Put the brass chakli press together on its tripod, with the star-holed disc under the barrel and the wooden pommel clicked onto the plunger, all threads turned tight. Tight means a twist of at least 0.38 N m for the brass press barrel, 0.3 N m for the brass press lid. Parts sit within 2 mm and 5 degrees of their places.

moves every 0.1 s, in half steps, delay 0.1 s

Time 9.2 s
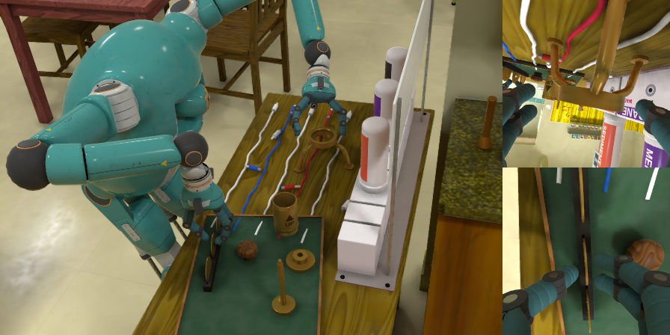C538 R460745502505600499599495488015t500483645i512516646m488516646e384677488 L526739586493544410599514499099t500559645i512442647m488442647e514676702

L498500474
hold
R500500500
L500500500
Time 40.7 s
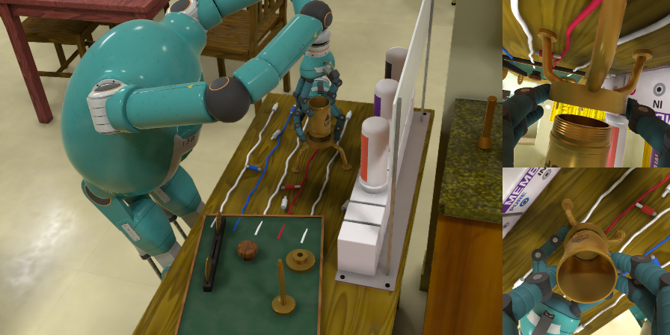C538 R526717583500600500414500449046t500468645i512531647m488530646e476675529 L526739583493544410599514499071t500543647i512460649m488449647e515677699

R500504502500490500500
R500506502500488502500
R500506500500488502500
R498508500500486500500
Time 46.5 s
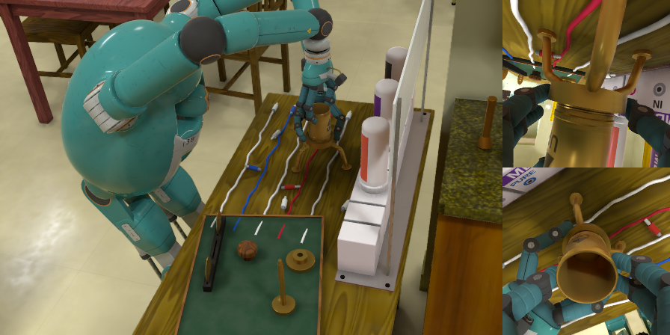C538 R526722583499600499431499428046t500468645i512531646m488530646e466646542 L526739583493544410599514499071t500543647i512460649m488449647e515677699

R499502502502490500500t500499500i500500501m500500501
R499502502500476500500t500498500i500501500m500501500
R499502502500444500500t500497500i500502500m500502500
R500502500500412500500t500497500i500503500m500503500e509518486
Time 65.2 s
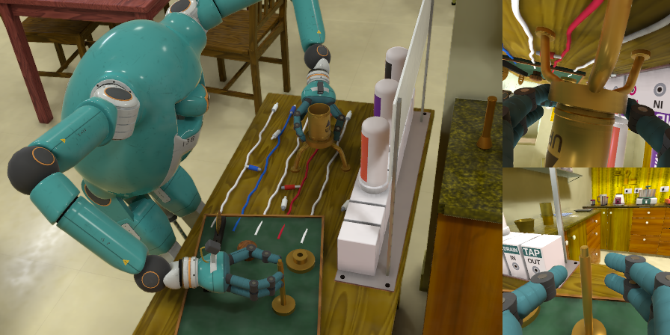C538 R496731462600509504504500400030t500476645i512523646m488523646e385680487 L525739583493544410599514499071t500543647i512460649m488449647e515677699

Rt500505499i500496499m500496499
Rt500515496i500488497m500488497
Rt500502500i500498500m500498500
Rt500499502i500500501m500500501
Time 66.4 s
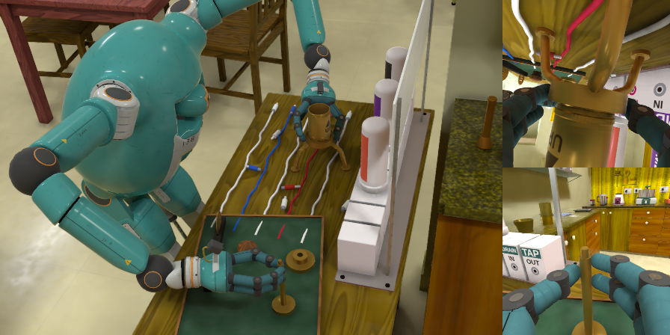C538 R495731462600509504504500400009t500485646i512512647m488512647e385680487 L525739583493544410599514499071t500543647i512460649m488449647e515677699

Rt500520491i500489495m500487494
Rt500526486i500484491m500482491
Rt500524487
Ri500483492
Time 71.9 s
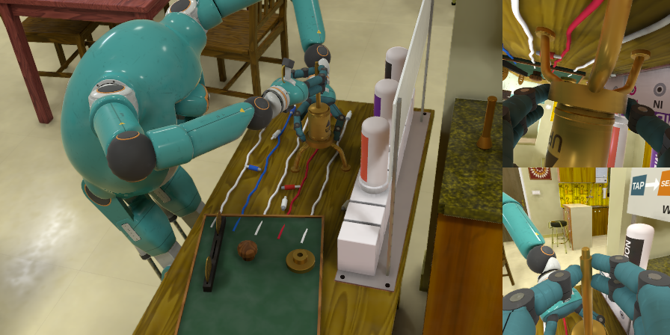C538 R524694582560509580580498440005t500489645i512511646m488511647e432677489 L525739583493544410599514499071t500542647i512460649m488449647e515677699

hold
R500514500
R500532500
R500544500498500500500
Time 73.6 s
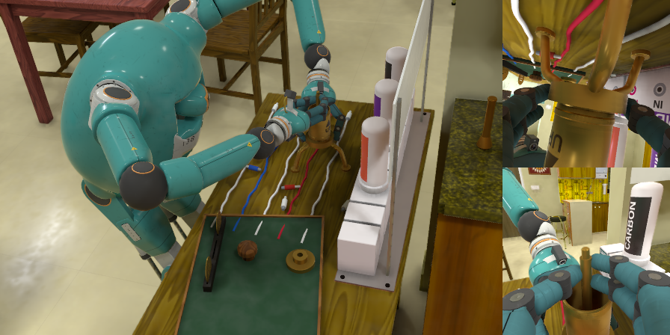C538 R524715582560510580580498440005t500489645i512511646m488511647e434694487 L525739583493544410599514499071t500543647i512460649m488449647e515677699

R500498500
hold
hold
hold
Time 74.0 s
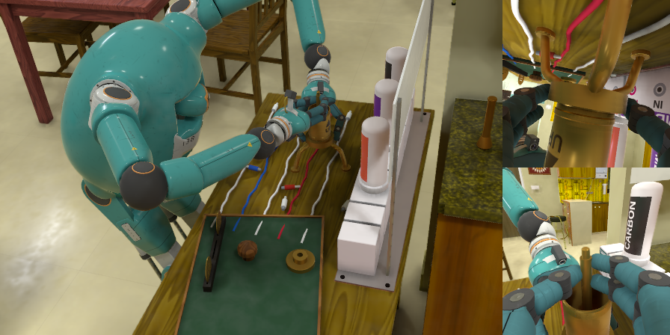C538 R524714582560510580580498440005t500489645i512511646m488511647e434694487 L525739583493544410599514499071t500542647i512460649m488449647e515677699

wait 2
R498500500t500516493i500487495m500486494
Rt500505498i500496498m500496498
Rt500499500i500501500m500501500
Rt500498500i500502500m500502500
Rt500497500i500503500m500503500
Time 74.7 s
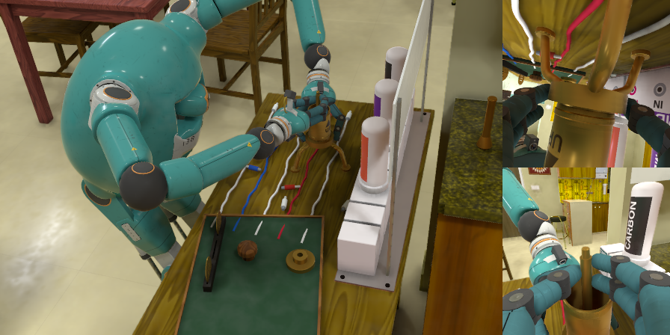C538 R524714582560510580580498440010t500486646i512514647m488513647e434694487 L525739583493544410599514499071t500542647i512460649m488449647e515677699

Rt500496500i500504500m500504500
Rt500488500i500512500m500512500
Rt500483500i500517500m500517500
Ri500513500
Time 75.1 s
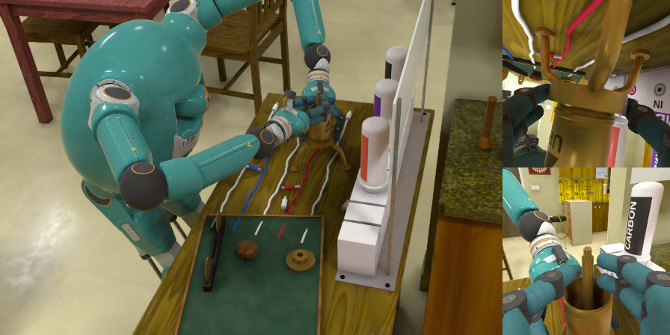C538 R524714582560510580580498440032t500475646i512524647m488524647e434694487 L525739583493544410599514499071t500542647i512460649m488449647e515677699

hold
hold
hold
R499498496
R489492482498498500500
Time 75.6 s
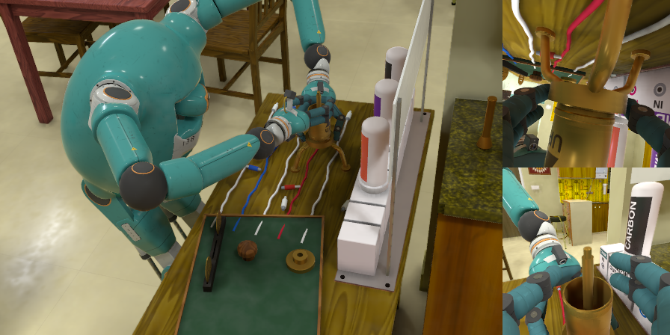C538 R524714582560510580580498440047t500468646i512531647m488532647e434693487 L525739583493544410599514499071t500542647i512460649m488449647e515677699

R479488466496494501500
R478490452491488504500e469426499
R482496443486482510500e475422508
R483502438481476513500
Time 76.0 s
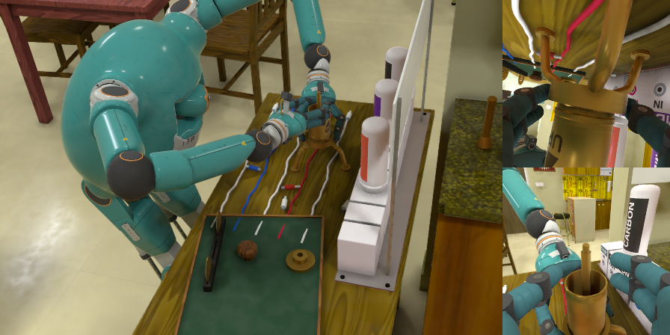C538 R520713574554515583584497446047t500467646i512531647m488532647e428680487 L525739583493544410599514499071t500542647i512460649m488449647e515677699

R488512433475468514500
R492520426467462516500
R494524423463458515500
R494524423460456512500e551470531
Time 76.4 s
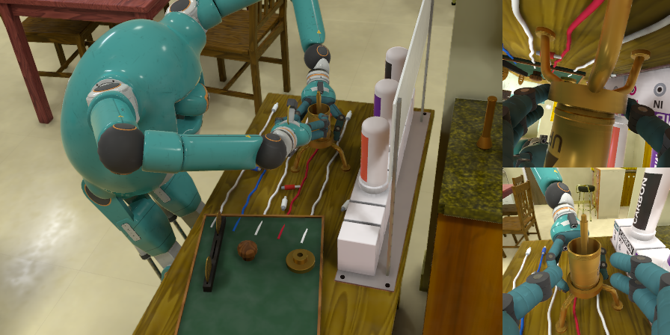C538 R517717557526541588596498473047t500467646i512531647m488532647e431670491 L525739583493544410599514499071t500542647i512460649m488449647e515677699

R494524423459456508500e557478533
R494524425458454504500e560486535
R494526425459454502500e558492535
R494524425458454498500
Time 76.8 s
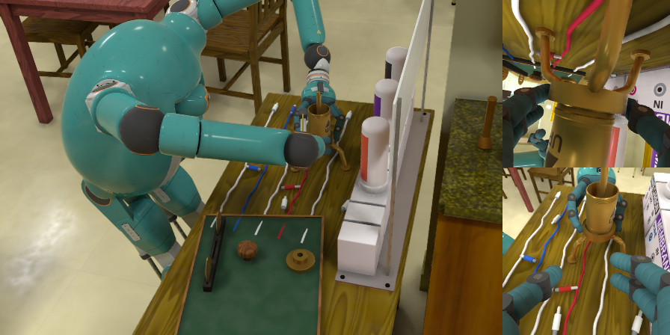C538 R514722541500564577600498502047t500467646i512531647m488532647e443666498 L525739583493544410599514499071t500542647i512460649m488449647e515677699

R494528423457452492500
R492528424458450488500
R491530422457450486500
R491530420456450482500
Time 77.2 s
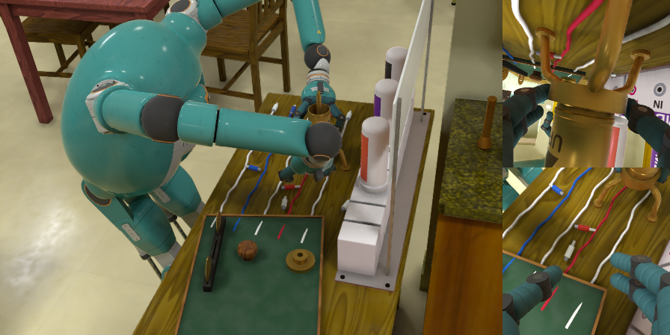C538 R512728523482585550593498537047t500467646i512531647m488532647e450665503 L525739583493544410599514499071t500542647i512460649m488449647e515677699

R488530418459450477500
R488530416463448474500
R486532415464448470500
R487534421468450469500
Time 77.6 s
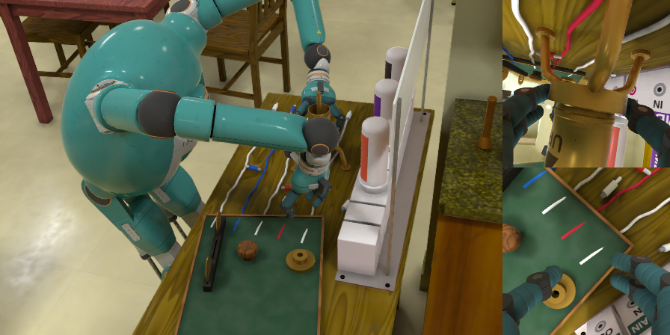C538 R510735504486598516572499569047t500467646i512531647m488532647e443662500 L525739583493544410599514499071t500542647i512460649m488449647e515677699

R490534441478460477500
R493530463488470484500
R498520482494484491500
hold
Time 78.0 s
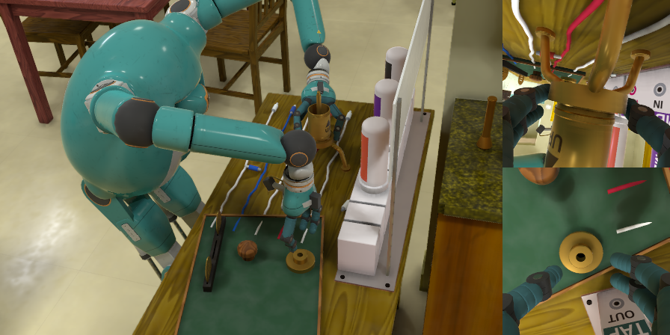C538 R508742492499600500550500586047t500467646i512531647m488532647e436664496 L525739583493544410599514499071t500542647i512460649m488449647e515677699

R500500500500500500500
hold
hold
R498516500
R496532499
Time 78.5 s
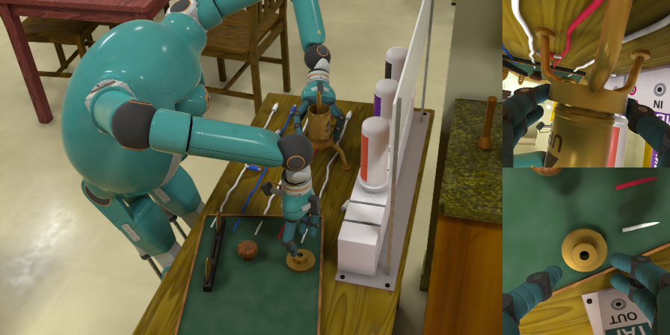C538 R508742492500600500550500587047t500467646i512531647m488532647e436664496 L525739583493544410599514499071t500542647i512460649m488449647e515677699

R496538499
R498538499
R498532500
R498524500
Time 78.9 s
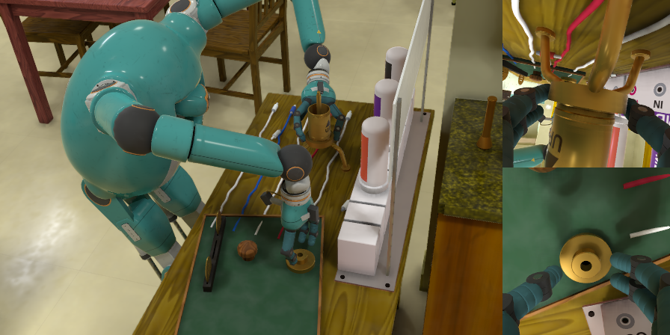C538 R507750492500600500550500587047t500467646i512531647m488532647e437667495 L525739583493544410599514499071t500542647i512460649m488449647e515677699

R500512500
hold
hold
R502500501t500505500i500496500m500495500
R504498501t500506500i500495500m500494500
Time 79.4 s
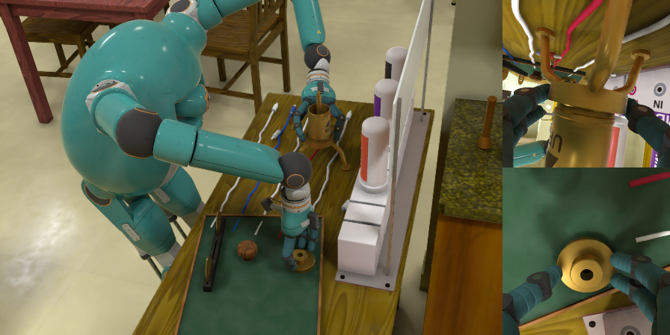C538 R507753492500600500550500587047t500468646i512531647m488532647e437667495 L525739583493544410599514499071t500542647i512460649m488449647e515677699

Rt500506500i500495500m500494500
Rt500502499i500499499m500498499
Rt500515495i500490497m500489496
Rt500527489i500480494m500479493
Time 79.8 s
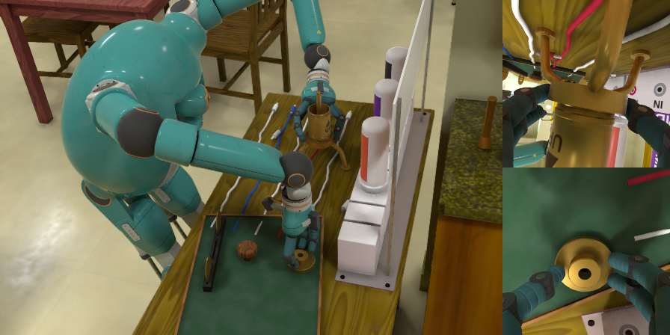C538 R507753492500600500550500587038t500472645i512524645m488531647e437667495 L525739583493544410599514499071t500542647i512460649m488449647e515677699

Rt500535484i500475492m500471490
hold
Ri500483494
hold
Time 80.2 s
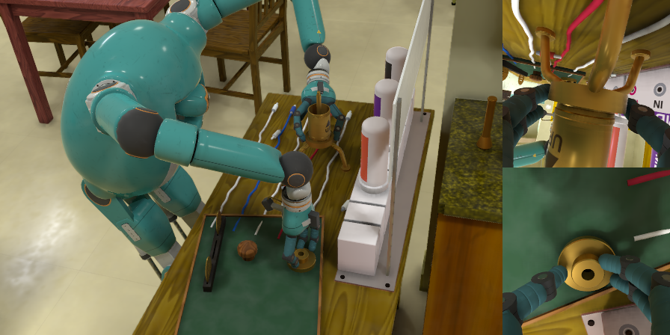C538 R507752492500600500550500587036t500473645i512520644m488532647e437667495 L525739583493544410599514499071t500542647i512460649m488449647e515677699

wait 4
R498492500498486500500
R497482503498468500500
R501468512500446500500
R506460523500426500500
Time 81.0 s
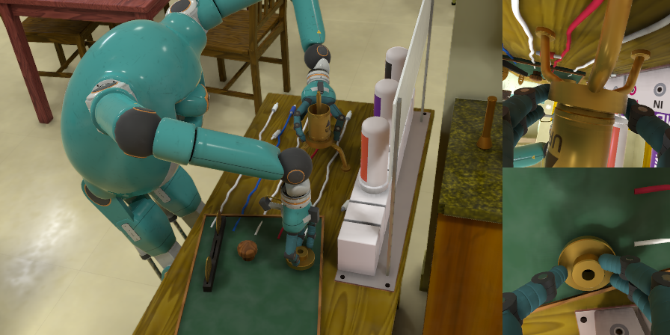C538 R507749493500600500528500596036t500473645i512520644m488532647e436667494 L525739583493544410599514499071t500542647i512460649m488449647e515677699

R509458537500412500500
R512460549500404500500e506486509
R513464554498398500500e511486512
R514464558498398500500e515488513
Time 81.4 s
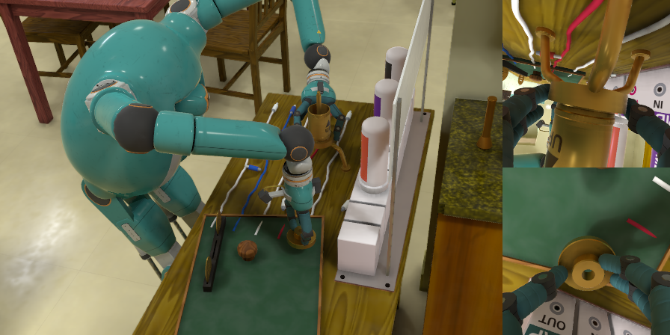C538 R510740503500600500460500592036t500473645i512520644m488532647e437664496 L525739583493544410599514499071t500542647i512460649m488449647e515677699

R512466557498398500500e515492511
R514462556500400500500e513490511
R512466557500400500500e515492513
R512466557500400500500e518492514
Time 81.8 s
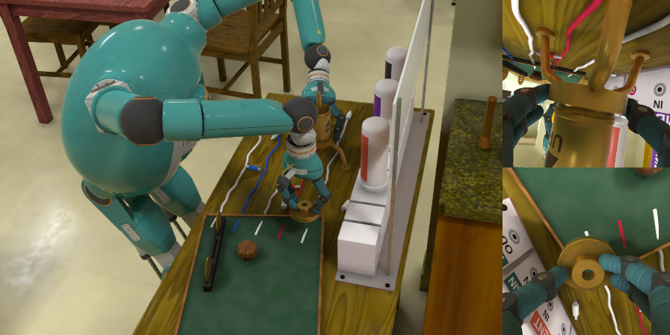C538 R512733515500600500408500540036t500473645i512520644m488532647e440662499 L525739583493544410599514499071t500542647i512460649m488449647e515677699

R514464558500398500500e520492516
R514462556500400500500
R514466556500400500500
R513466554500400500500
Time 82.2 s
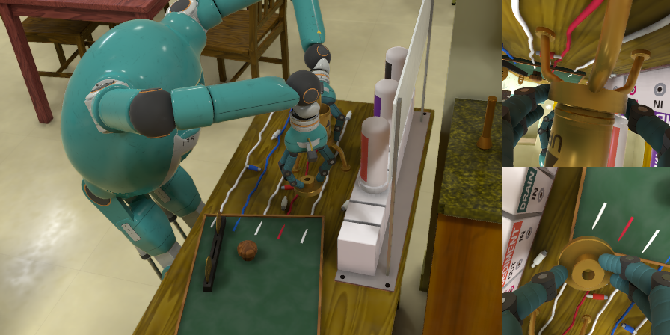C538 R515726527500600500406500465036t500473645i512520644m488532647e445661502 L525739583493544410599514499071t500542647i512460649m488449647e515677699

R513464554500400500500
R512464557500398498500e524490523
R512466557500400498500e525490525
R514464556500400500500e527494526
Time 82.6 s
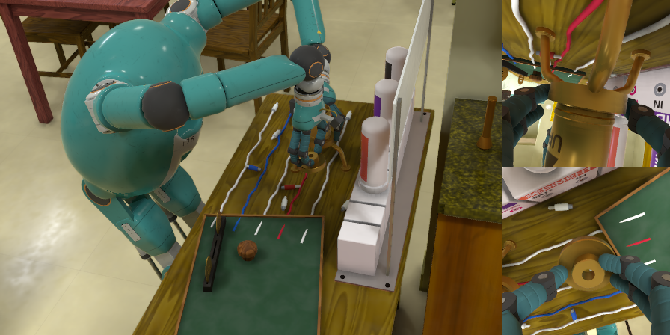C538 R518718539500600500455500411036t500473645i512520644m488532647e450660507 L525739583493544410599514499071t500542647i512460649m488449647e515677699

R514464556500398500500e532496529
R514464556500398498500e529498528
R512466557500400498500e530496532
R512466557498400500500e531496536
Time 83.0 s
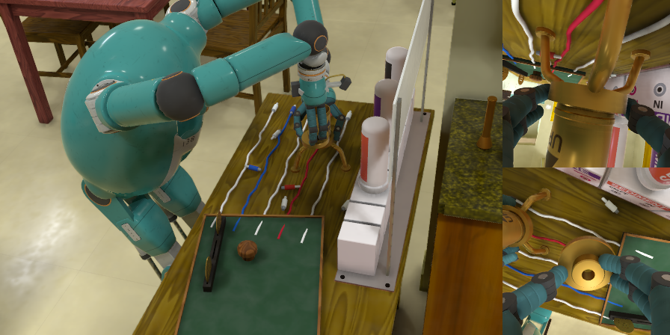C538 R521711552500600500529500404036t500473645i512520644m488532647e457659513 L525739583493544410599514499071t500542647i512460649m488449647e515677699

R514464556498398499500e532496538
R513466554500400498500e529498536
R514466556500398500500e531498542
R514464556500400500500e529498544
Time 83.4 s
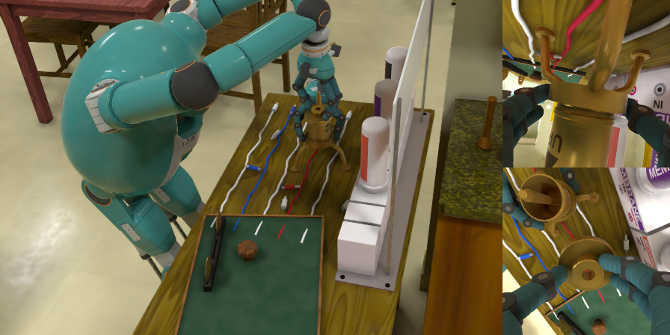C538 R524703564500600500587500451036t500473645i512520644m488532647e464659522 L525739583493544410599514499071t500542647i512460649m488449647e515677699

R512468551500406498500e526498541
R508476543500416498500e523500536
R505488530500436500500e516502525
R504498517500458500500e510504514
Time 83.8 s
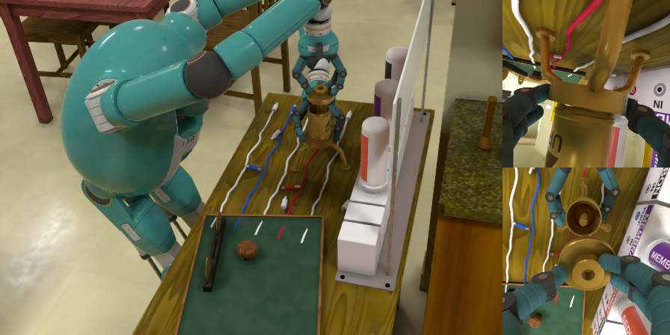C538 R526698573500600500600500509036t500473645i512520644m488532647e469659529 L525739583493544410599514499071t500542647i512460649m488449647e515677699

R501502506500478500500
R500500502
hold
hold
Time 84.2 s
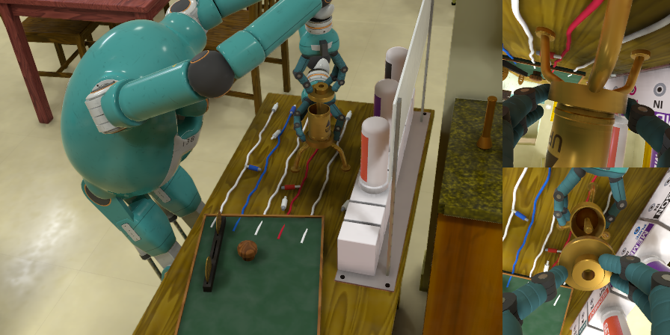C538 R527698574500600500598500519036t500473645i512520644m488532647e469659530 L525739583493544410599514499071t500542647i512460649m488449647e515677700

R498502517496500499500
R496504534493500498500
R494506543493500496500
R495510540493500496500
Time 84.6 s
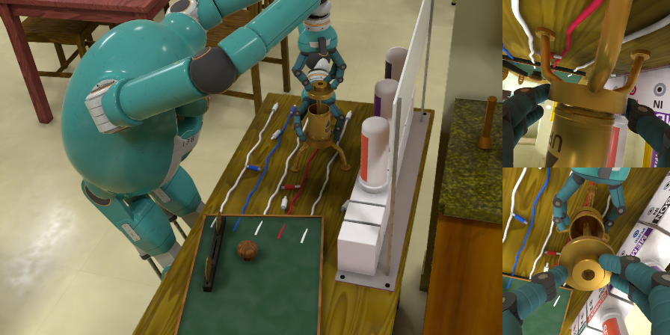C538 R526699580502600497598499519036t500473645i512520644m488532647e471658533 L525739583493544410599514499071t500542647i512460649m488449647e515677699

R497516523
R498518509
R500512500
hold
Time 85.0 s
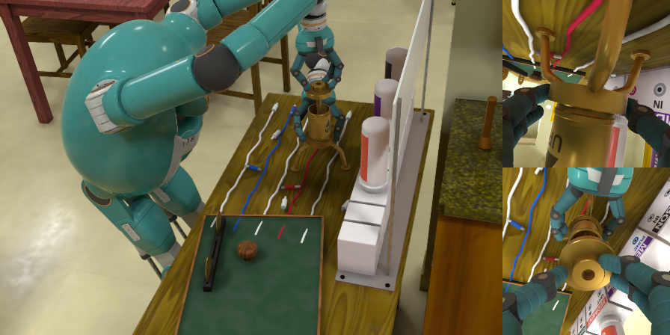C538 R526703583503600495598498519036t500473645i512520644m488532647e472659535 L525739583493544410599514499071t500542647i512460649m488449647e515677699

hold
hold
R500500500500498500500
R500506500500494500500
R500510500500492500500
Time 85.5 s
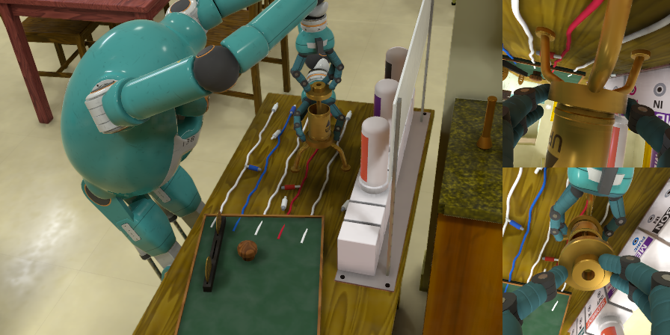C538 R526703583503600495598498521036t500473645i512520644m488532647e472660534 L525739583493544410599514499071t500542647i512460649m488449647e515677699

R500510498500490500500
R500508498500490500500
R500510500500490500500
R500510502500490500500
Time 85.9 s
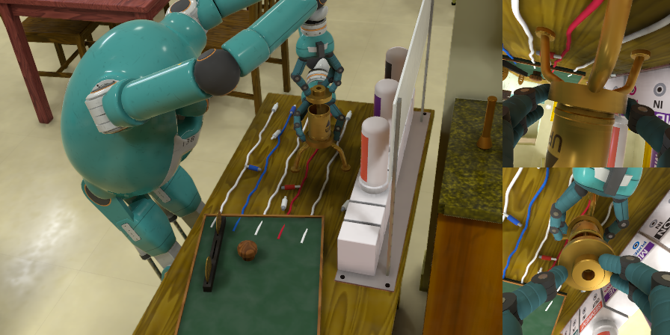C538 R526706583503600495596499529036t500473645i512520644m488532647e472661533 L525739583493544410599514499071t500542647i512460649m488449647e515677699

R500510500500490500500
R498510500500490500500
R498510500500492500500
R500510500500492500500
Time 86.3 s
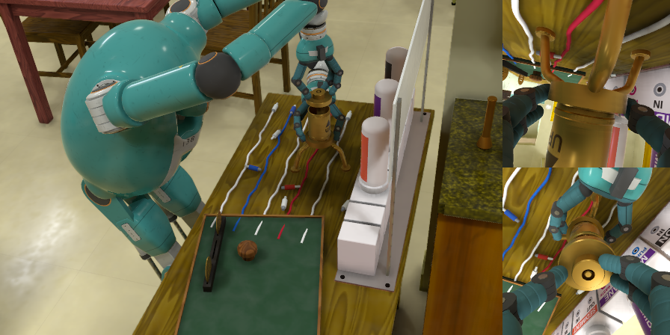C538 R525708583503600495594499535036t500473645i512520644m488532647e472662532 L525739583493544410599514499071t500542647i512460649m488449647e515677699

R500510500500490500500
R500510500500490500500
R500510500500490500500
R500510500500490500500
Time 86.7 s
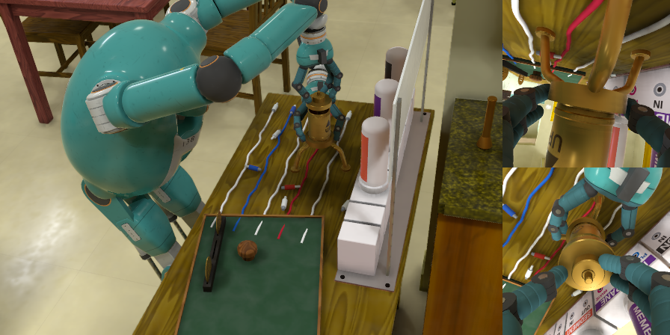C538 R526711583503600495590499543036t500473645i512520644m488532647e473664532 L525739583493544410599514499071t500542647i512460649m488449647e515677699

R500510500500490498500
R500510498500490498500
R500508498500490500500
R500508500
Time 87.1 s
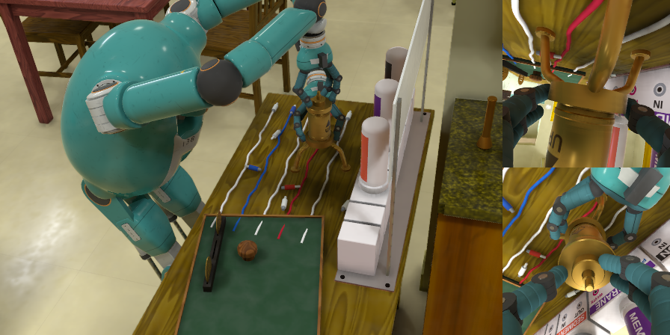C538 R526713583504600496587498549036t500473645i512520644m488532647e473665530 L525739583493544410599514499071t500542647i512460649m488449647e515677699

R500508500500498500500
R500508500
R500508500
R500508500e498496499
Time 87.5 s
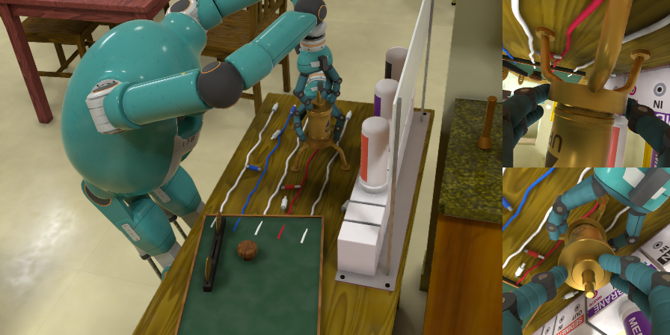C538 R525715583504600496587498550036t500473645i512520644m488532647e473666530 L525739583493544410599514499071t500543647i512460649m488449647e515677699

R500508500
R500498500
R500498498
hold
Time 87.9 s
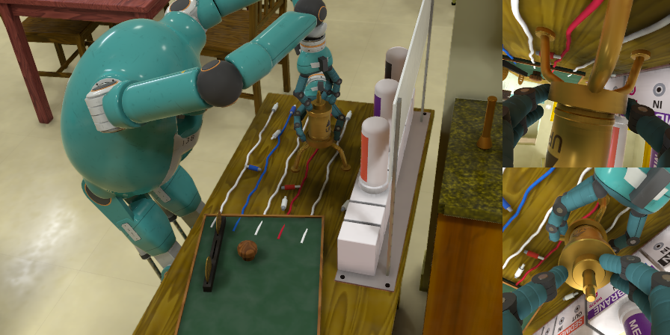C538 R525715583504600495587499550036t500473645i512520645m488532647e473666530 L526739583493544410599514499071t500542647i512460649m488449647e515677699

hold
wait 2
R501500498500526500500
R502500500500556500500
R502500500500582500500
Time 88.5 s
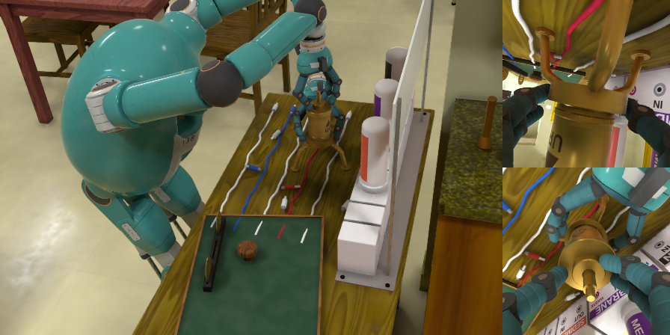C538 R525715583504600495592499538036t500473645i512520645m488532647e473665531 L525739583493544410599514499071t500543647i512460649m488449647e515677699

R502500501502598500500
R504500501502606500500
R504500501502608501500
R504500499500608502500
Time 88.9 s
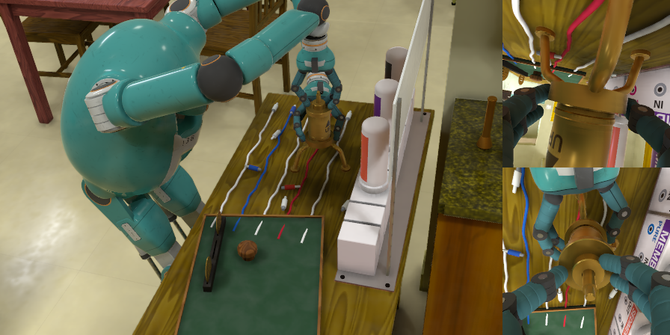C538 R525715583500600494595498468036t500473645i512520645m488532647e473663534 L525739583493544410599514499071t500543647i512460649m488449647e515677699

R504500499500608500500
R506500499500608500500e496486509
R506500499502606501500
R504500499502608500500
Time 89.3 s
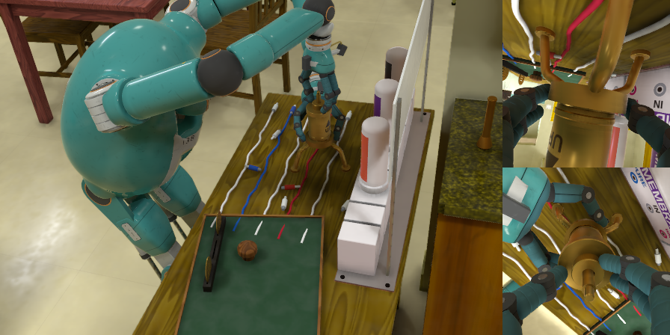C538 R526715584495600496535498406036t500473645i512520645m488532647e473661536 L525739583493544410599514499071t500543647i512460649m488449647e515677699

R503500497502608500500e492482502
R503500497502606500500
R503500495502606500500
R503500495502608500500
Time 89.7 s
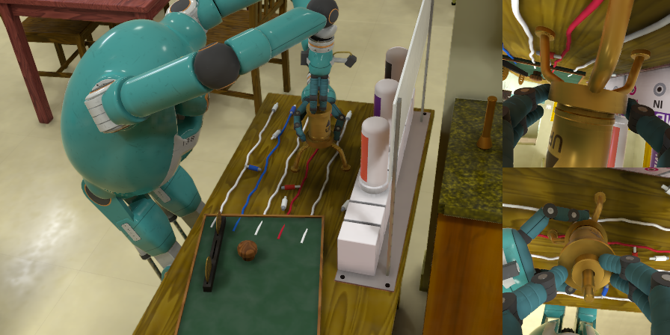C538 R526715584494600500468498405036t500473645i512520645m488532647e471658536 L526739583493544410599514499071t500543647i512460649m488449647e515677699

R503500495502608500500e487480497
R503500495502608500500
R501498496502606500500
R499498494502608500500e481472496
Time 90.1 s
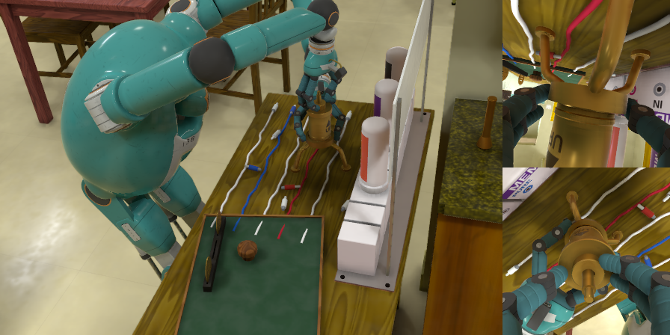C538 R527716583496600505406497465036t500473645i512520645m488532647e469654536 L526739583493544410599514499071t500543647i512460649m488449647e515677699

R499498494501608498500
R499498496500608498500
R497498497500608500500
R498498499500606500500e477464516
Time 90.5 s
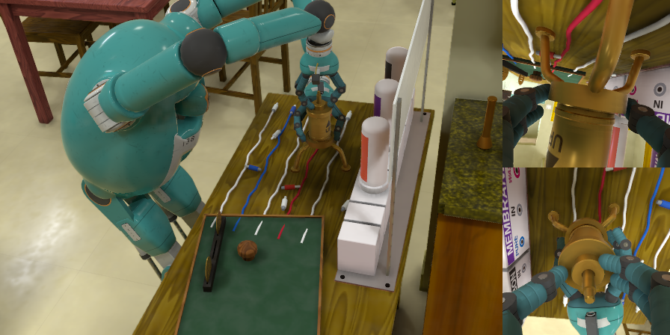C538 R526716583500600506406498534036t500473645i512520645m488532647e465648536 L526739583493544410599514499071t500543647i512460649m488449647e515677699

R496498499500606498500
R496498501500606498500
R498498500500606500500e492486510
R498498500500608500500e499496502
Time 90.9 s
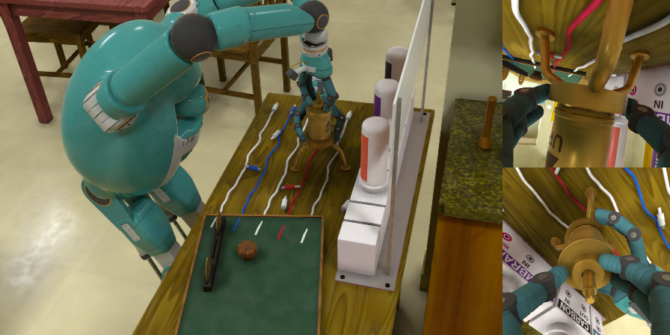C538 R526716582505600504458498591036t500473645i512520645m488532647e462642540 L525739583493544410599514499071t500543647i512460649m488449647e515677699

R499498502500606500500
R499498504500606500500
R499498504502604500500
R501498504502588500500
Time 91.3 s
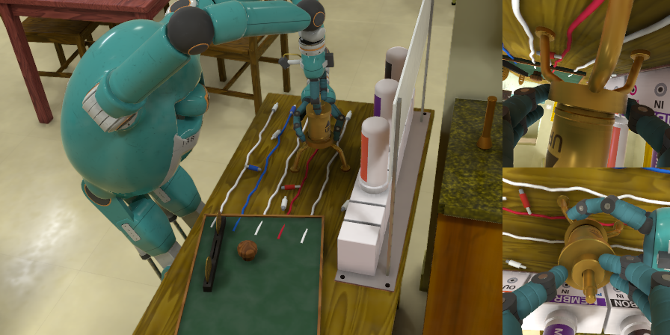C538 R525716582506600499535499594036t500473645i512520645m488532647e460638545 L525739583493544410599514499071t500542647i512460649m488449647e515677699

R501498504500566502500
R500498502500538500500
hold
R500498502502502500500
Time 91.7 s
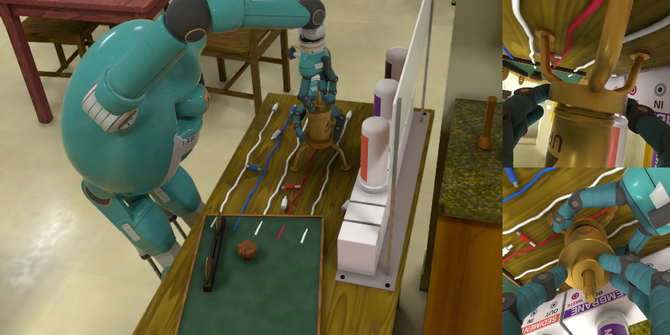C538 R525716582505600497569499572036t500473645i512520645m488532648e460637549 L525739583493544410599514499071t500542647i512460649m488449647e515677699

hold
R502500501t500532486
R500500502500498500500t500521492i500493498m500479494
R500500502500496500500t500499500i500511502m500499499
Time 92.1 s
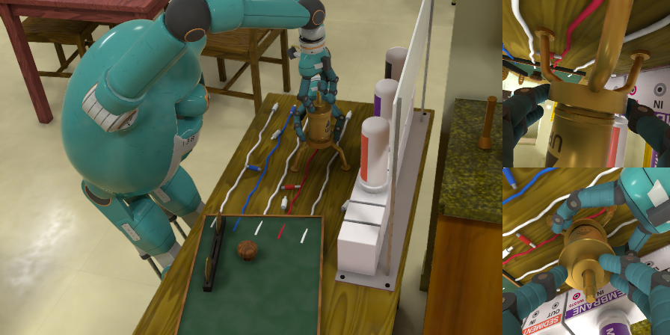C538 R525716583505600497569499572036t500473645i512520645m488532647e460637549 L525739583493544410599514499071t500542647i512460649m488449647e515677699

R500498502500490500500t500482501i500524502m500513499
R500498500502476500500t500479500i500526501m500515499
R500500498500442502500t500482500i500519500
R500500498499408502500t500493500i500507500m500506500
